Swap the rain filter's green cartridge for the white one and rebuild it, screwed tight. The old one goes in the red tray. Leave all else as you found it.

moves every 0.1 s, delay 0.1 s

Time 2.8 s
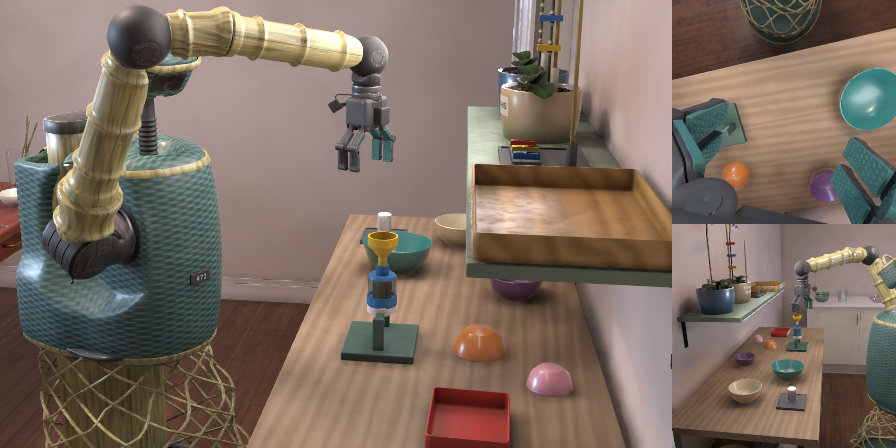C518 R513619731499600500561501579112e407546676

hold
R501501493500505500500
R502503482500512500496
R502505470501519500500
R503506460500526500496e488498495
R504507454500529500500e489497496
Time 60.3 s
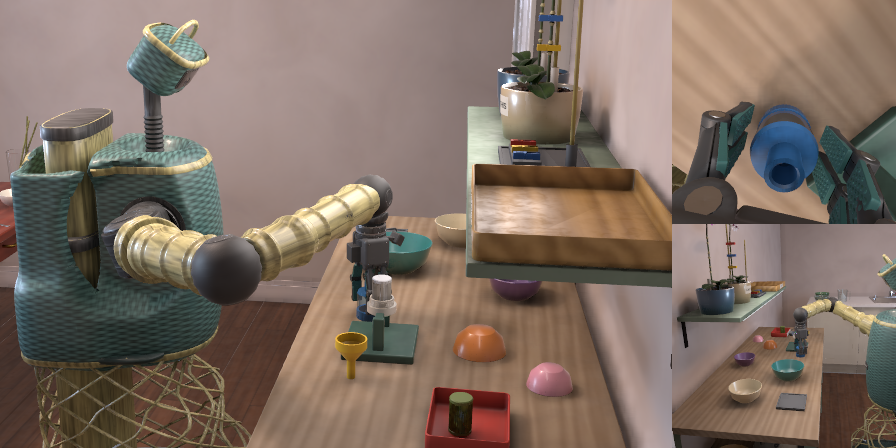C518 R515687709500600500532500405073e451633606

hold
hold
hold
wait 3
R499488500
R499476500
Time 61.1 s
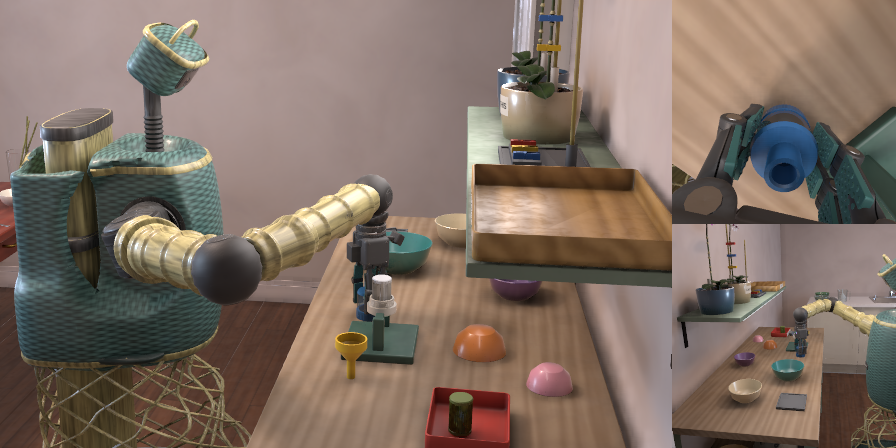C518 R515687709500600500532500405055e451633606

R499467501
R500462501e499486503
R501457498e499487503
R501453494e496485502
R501454486500499500500e491487500
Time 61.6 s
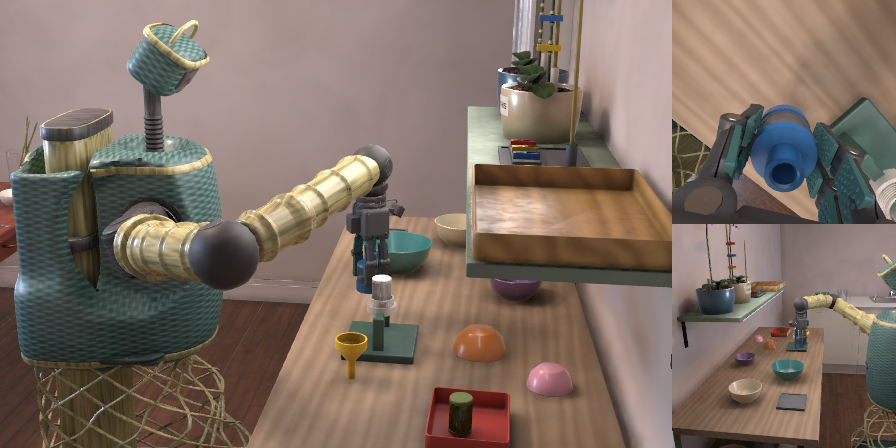C518 R515669708500600500532500405055e450626608

R502457478e487492496
R503465468499499500500
R504472460499499500500
R504479456499499501500
R505484454500498501500
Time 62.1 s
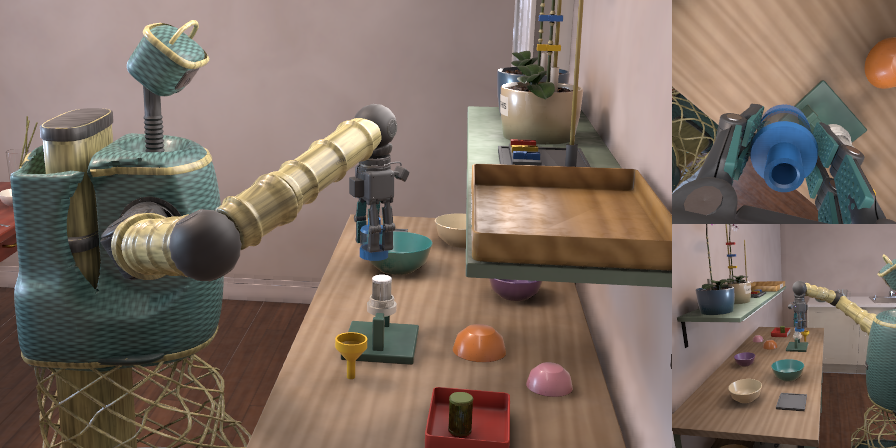C518 R516646691500600500534500406055e439623604

R505491454e480511489
R504498457499499499500e481514489
R503508471e487513492
R502516488499499500500
R501513498
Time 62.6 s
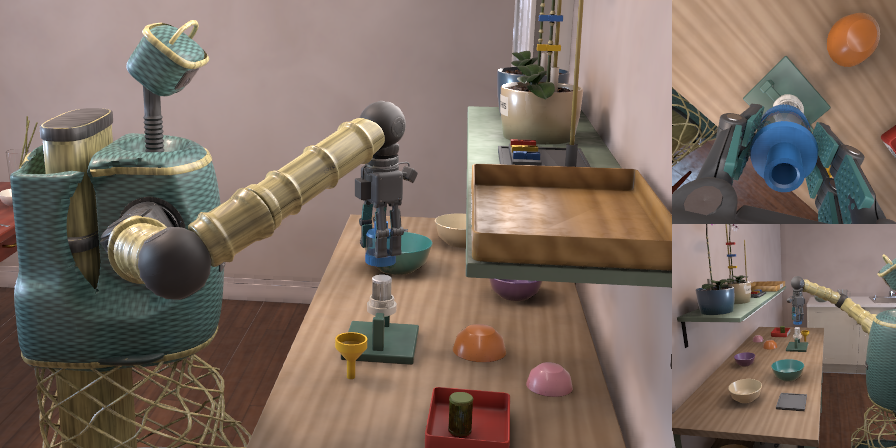C518 R518645671500600501536501407055e430629599

hold
hold
hold
hold
hold
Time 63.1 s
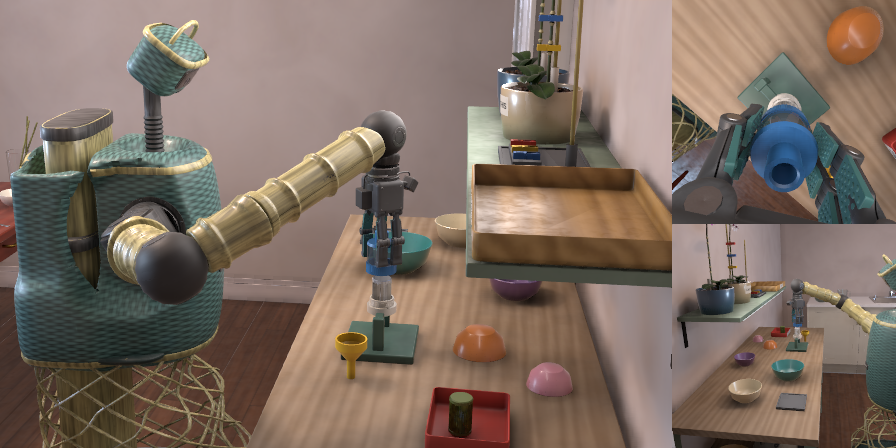C518 R518647670500600500537500407055e430629599

R501511501
R502523502
R502529501
R501528501
R500521501
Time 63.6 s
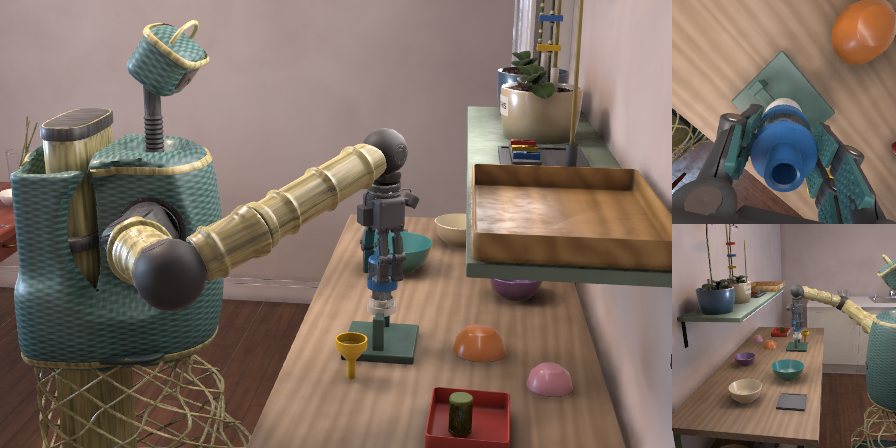C518 R519657671500600500537500407055e429632598

R500513501
R500508501
R500505501500504500500
R500503500500522500500e501503500
R500503500500541500500
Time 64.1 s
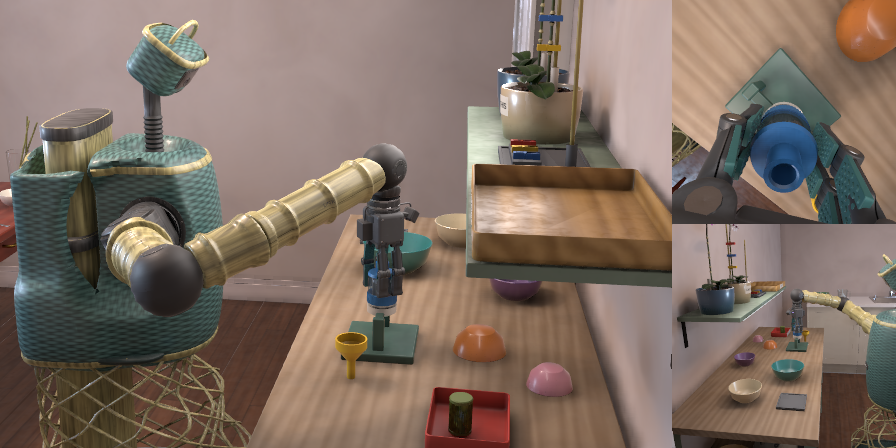C518 R519663671500600500530500405055e428634597

R500503500500550500500
R500503500500552500500
R500503500501552500500e498499500
R500503500501552500500
R500503500501552500500
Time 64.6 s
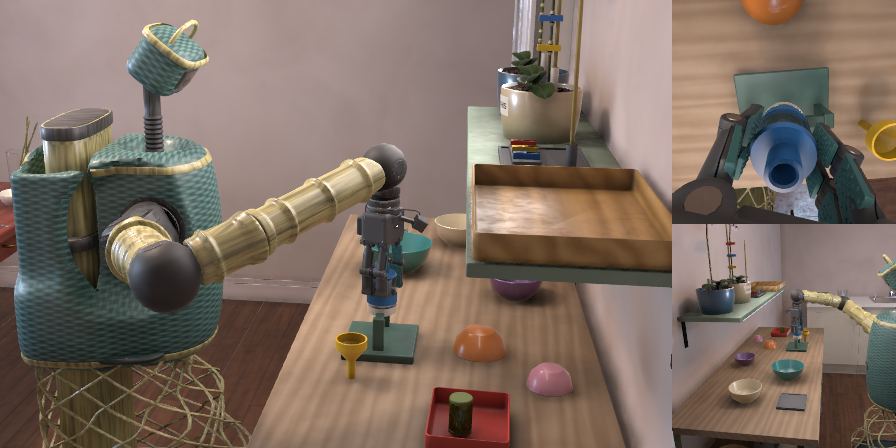C518 R519663671500600500442500419054e427633597

R500503500501552500500e499500500
R500503500501552500500
R500503500501552500500
R500502500500552500500e497499499
R500502500500552500500
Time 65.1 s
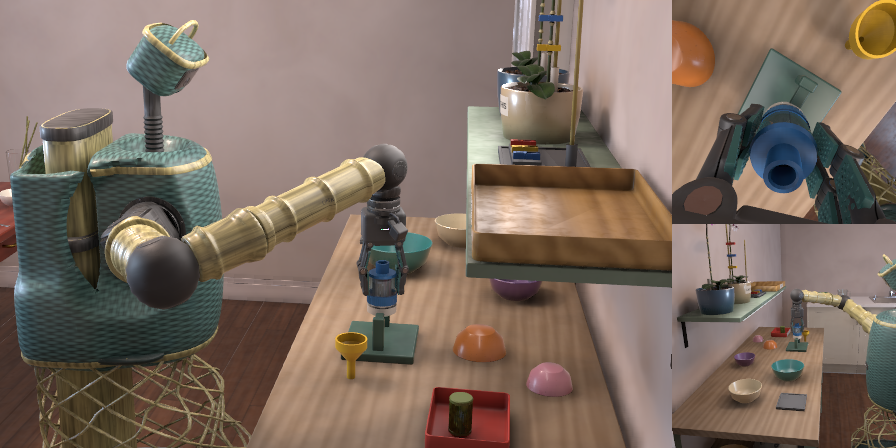C518 R519663670500600500401500513054e426631597

R500502500500552500500
R500502500500552500500
R500502500500552500500e498500499
R500502499500552500500
R500502499500553500500
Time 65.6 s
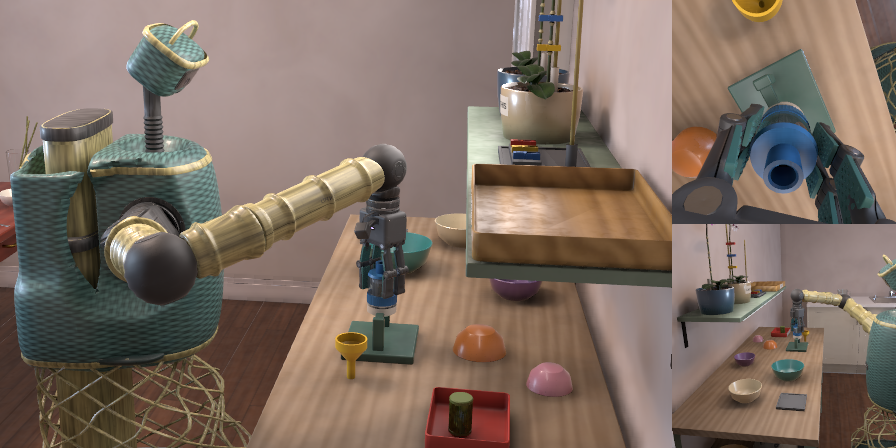C518 R519663670500600500455500589054e426629597

R500502499500553500500
R501502499501552500500e499499500
R501502498501552500500
R500502498501552500500
R500502498500552500500e498498500
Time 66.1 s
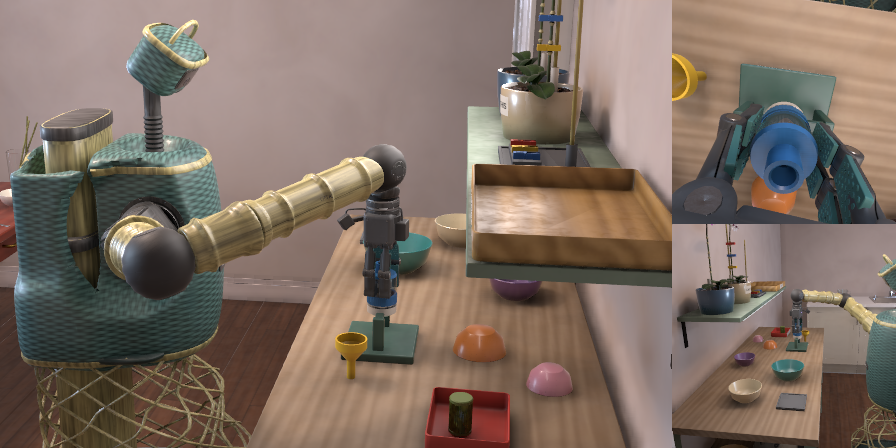C518 R519663671500600500550500587055e425626598

R500502498500551500500
R500502498500552500500
R500502497501553500500e497498500
R500502497501552500500
R500502497500551500500
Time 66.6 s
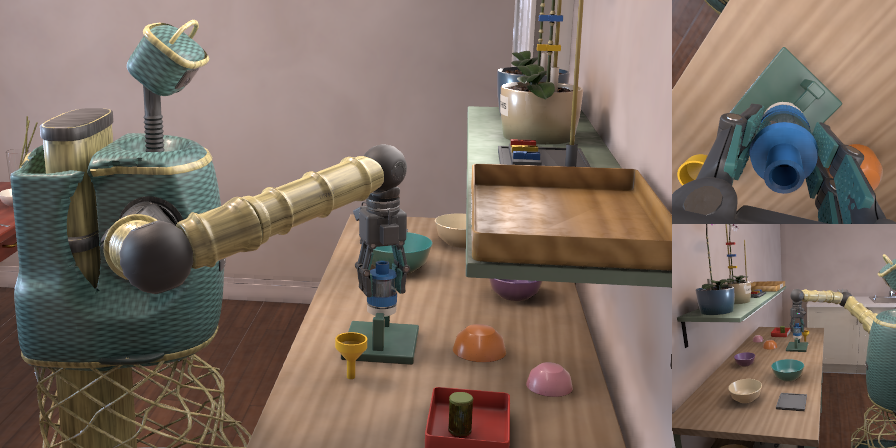C518 R519663671500600501598500518055e424625598

R500502497499537500500e499499500
R500502497499516500500
hold
hold
R499502497499501500514
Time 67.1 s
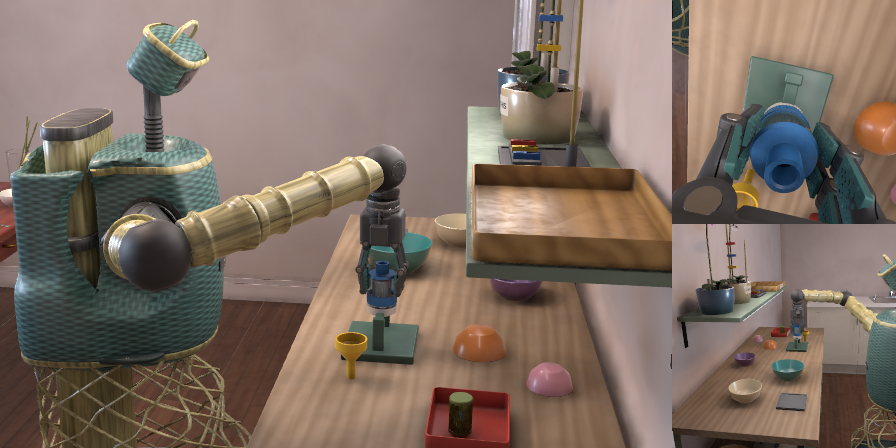C518 R519663671500600501597500476055e424624598

hold
hold
hold
R501498503500493500500
R501499502500474500500
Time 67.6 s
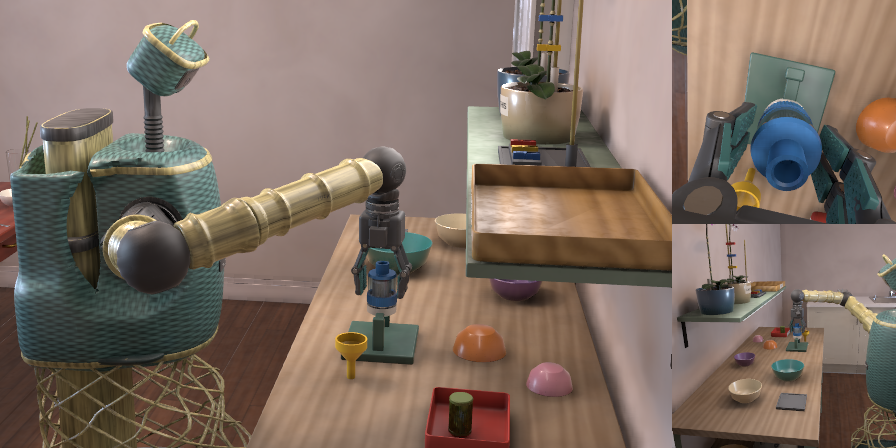C518 R518664670500600500597500476069e423624598

R500500501499457500500
R500499501499450500500e503506499
R500499501500449500500
R500500501500449500500
R500499500499449500500
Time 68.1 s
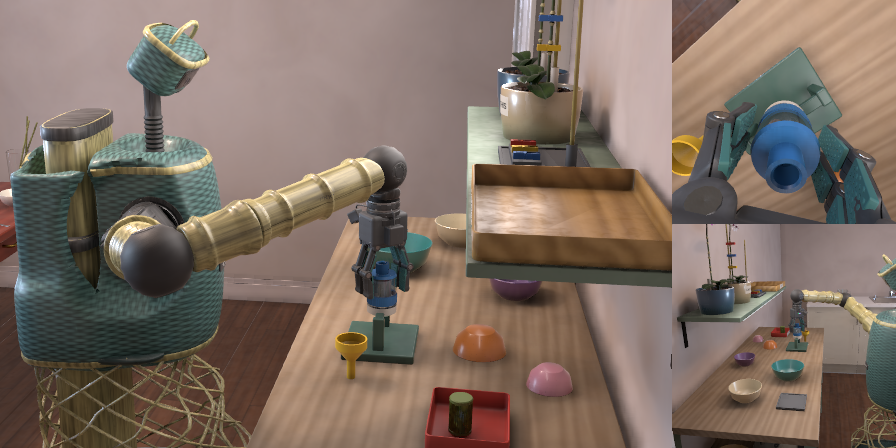C518 R519664670500600500577500564069e424626598

R499499500499448500500e502506499
R499500501500448500500
R500501500500449500500
R500499501500449500500
R500499502499449500500e502505499
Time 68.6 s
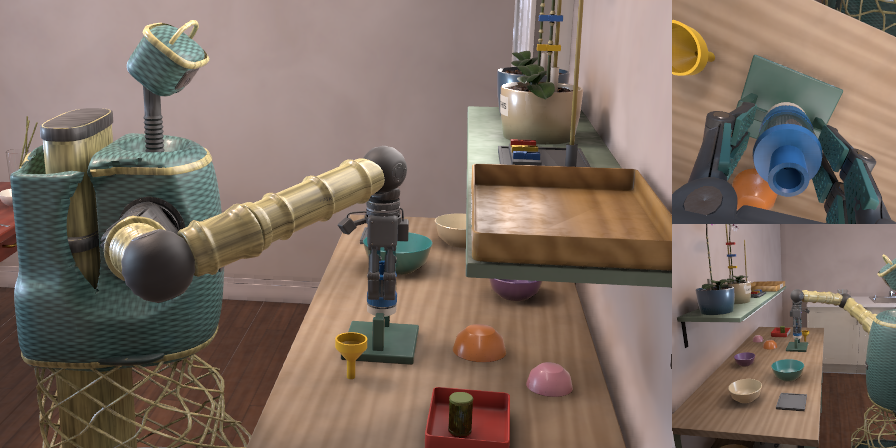C518 R519664670500600500489500599069e425628597

R500500501499449499500
R500500500500449500500
R500499501500449500500e502503500
R500500502499449500500
R500500501499449500500e502505499
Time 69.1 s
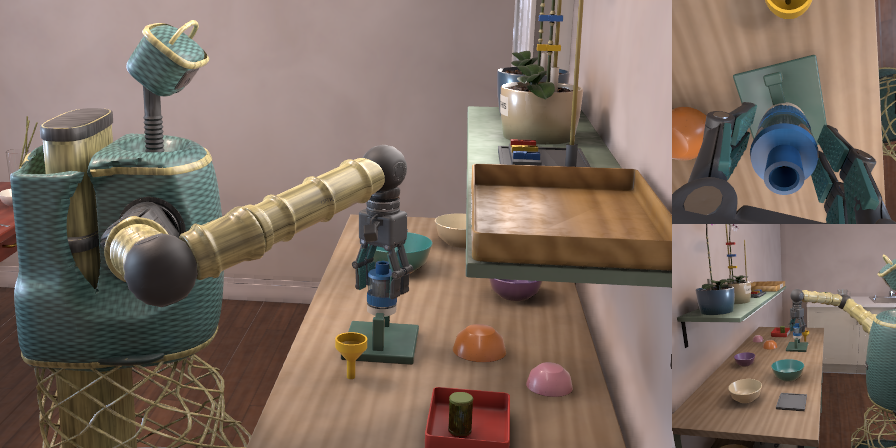C518 R519664670500600500417500555069e426630597

R500499500500449500500
R500500500500449500500
R500499501500448500500e501505499
R499499502500448500500
R500500501500449500500
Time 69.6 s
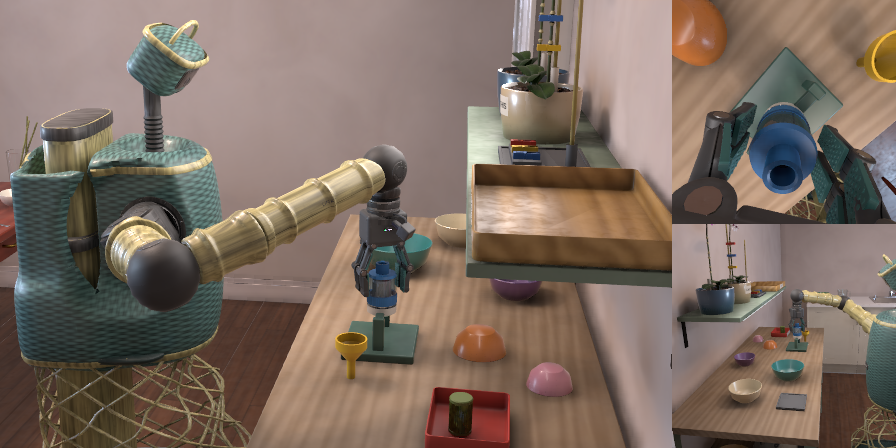C518 R519663670500600500412500453069e427632597

R500499501499449499500
R500499501499449499500e501505499
R500499501500449500500
R500500500500449500500
R500500501500448500500e502504500
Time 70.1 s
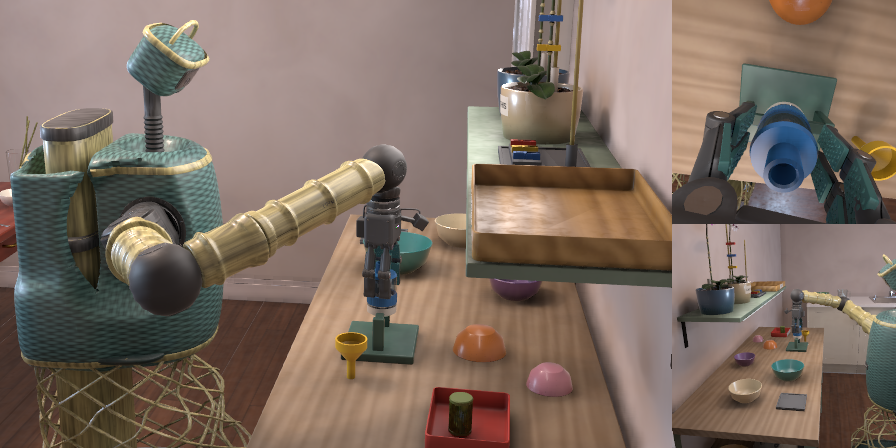C518 R519663671500600500480500402069e427633597

R499499502499451500500
R500500501499469500500
R500500500500489500500
hold
R500500501500500500476
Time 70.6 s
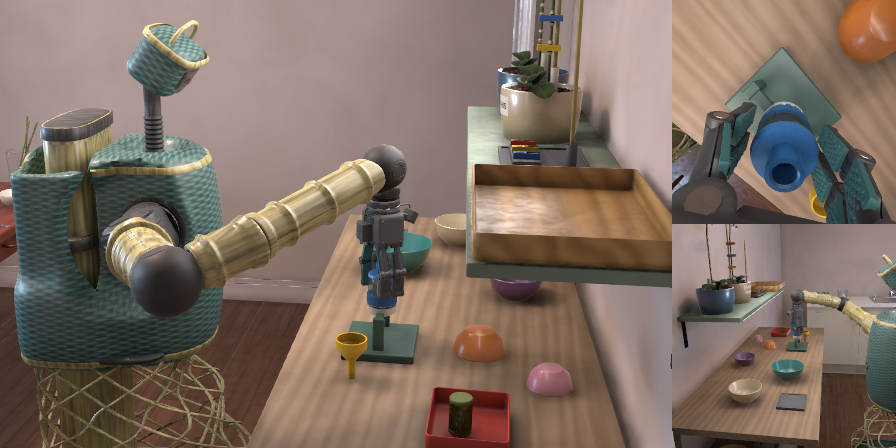C518 R519663671500600500537500407069e428634597

hold
hold
hold
R500499501500502500500
R500499501500520500500
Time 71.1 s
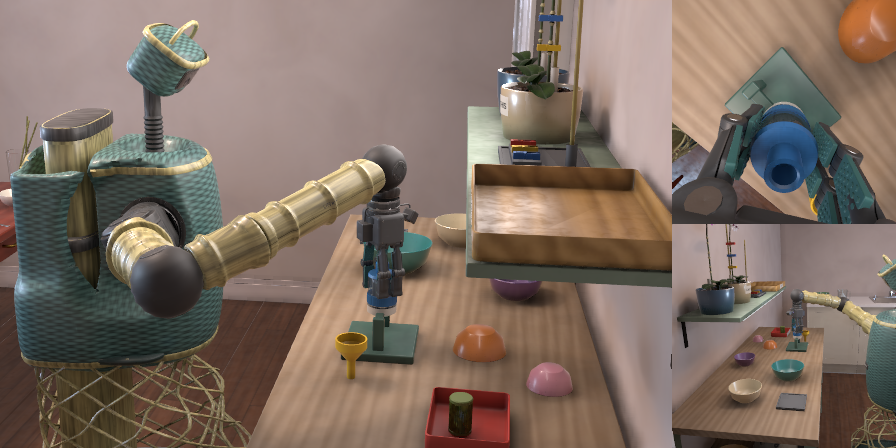C518 R519663671500600500536500407053e428634597

R500500501500540500500e500500500
R500500501500549500500
R500500501501551500500
R500500501501551500500
R500500501501551500500e499499500
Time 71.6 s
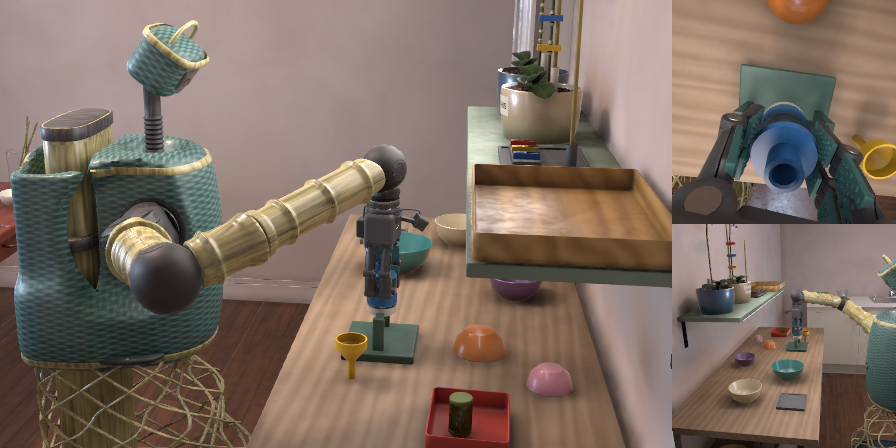C518 R519663671500600500451500413053e427632597

R500500501501551500500
R500500501501551500500
R500500501501552500500e498498500
R500500501500552499500
R500500501500552499500
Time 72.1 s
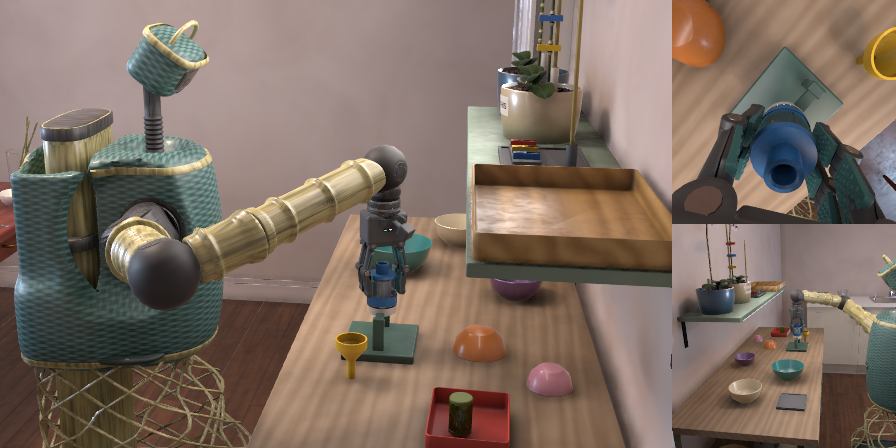C518 R519663671500600500400500492053e427631597

R500500501501552499500e498498500
R500500501501551499500
R500500501500551500500
R500500501500551500500e499498500
R500500501500551500500
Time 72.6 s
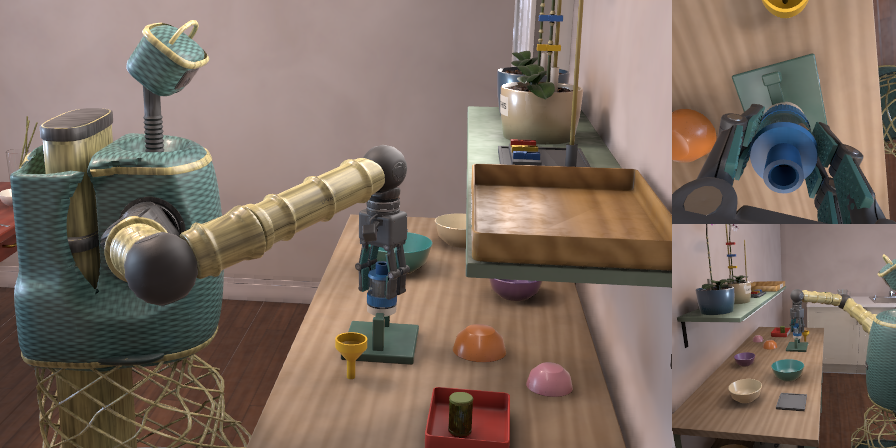C518 R519664671500600500431500572053e426629597

R500500501500551500500
R500500501500552500500e498497500
R500500501501551500500
R500500501501551500500
R500500501501551500500e498498500
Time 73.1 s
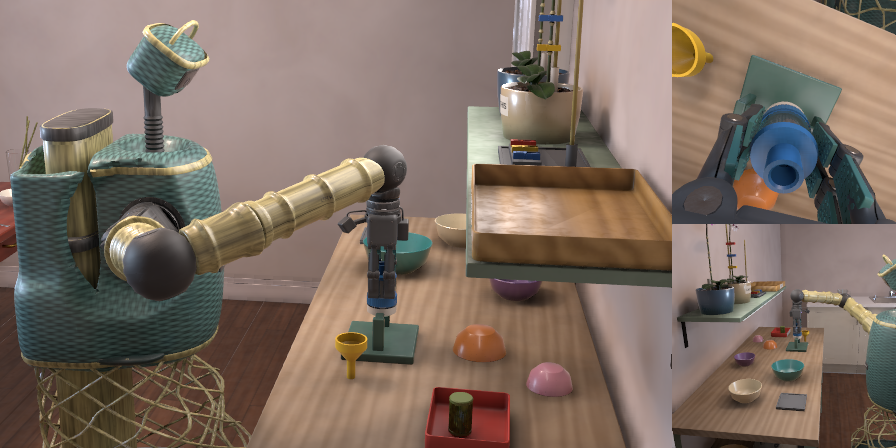C518 R519664671500600500521501598053e425627598

R500500501501551500500
R500500501501551500500
R500500500501551500500e498498500
R500499500501551499500
R500500500501552499500
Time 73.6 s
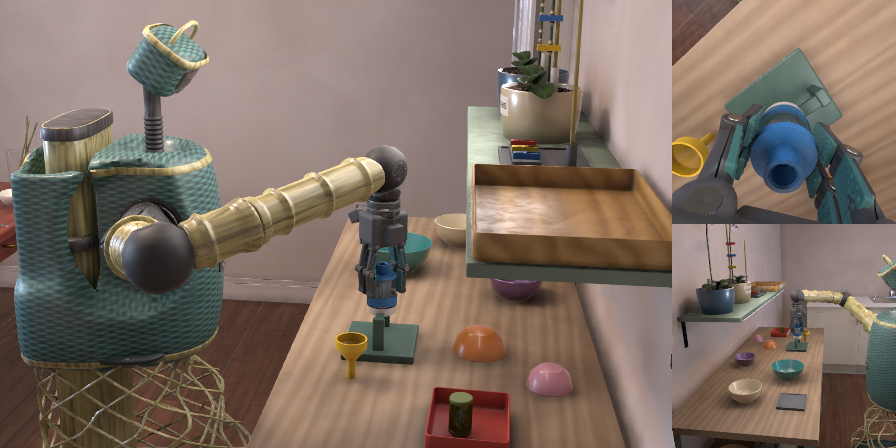C518 R519664671499600500596501528053e424625598

R500500501500551499500e498497500
R500500501500538499500
R500499501500517499500
hold
hold
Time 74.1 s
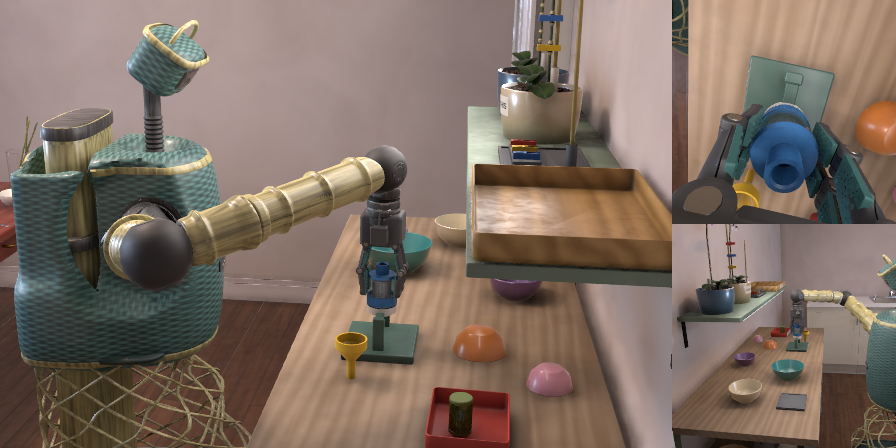C518 R519664671500600500597500475053e424623598

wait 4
R500499501500500500515
hold
R500499501
hold
R500500500500495499500
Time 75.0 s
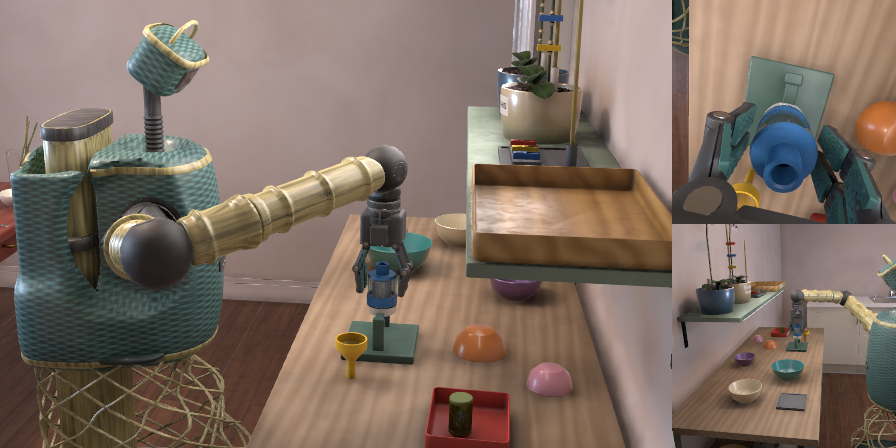C518 R519664671499600500597501475068e424623598

R500500501500476499500
R500499501500458500500e502505499
R500499501499450500500
R500500500499449500500
R499500501500449500500e502506499
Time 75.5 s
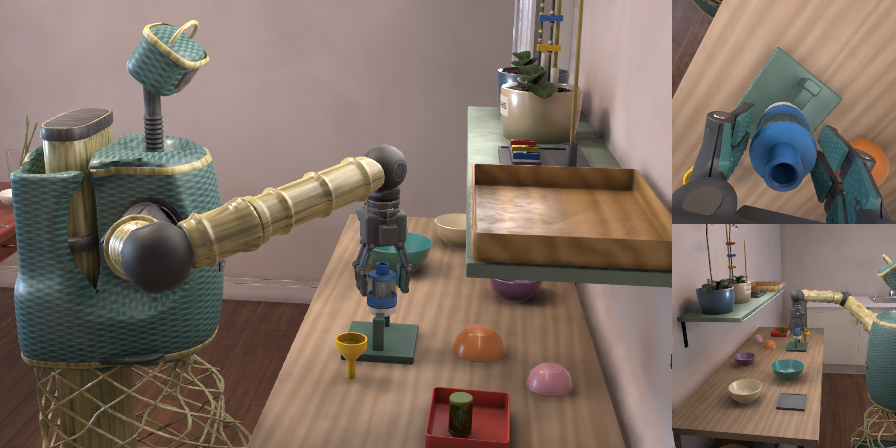C518 R519664671500600500596500528068e424625598

R500499501500448500500
R500500500499448500500
R500499501499449500500e502505499
R500499501500449500500
R500500500500450500500
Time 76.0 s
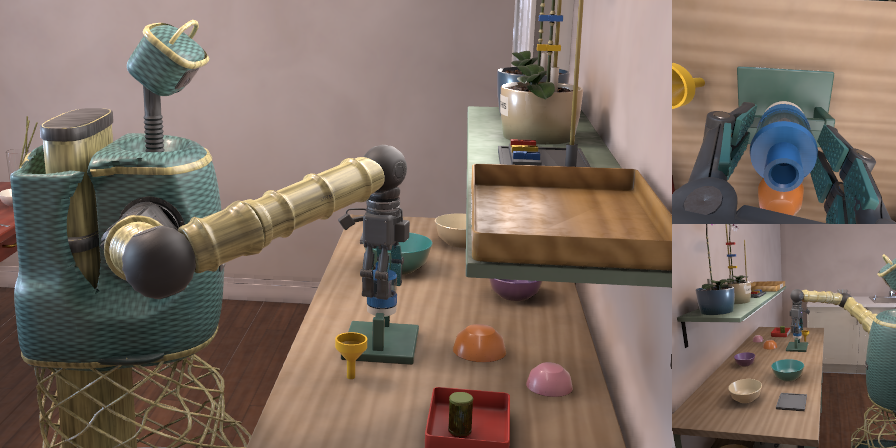C518 R519663671500600500530500596068e425627598

R500500501500449500500e501504499
R500500501499449500500
R500500501499449499500
R500500501500449500500e501505499
R500499501500448500500
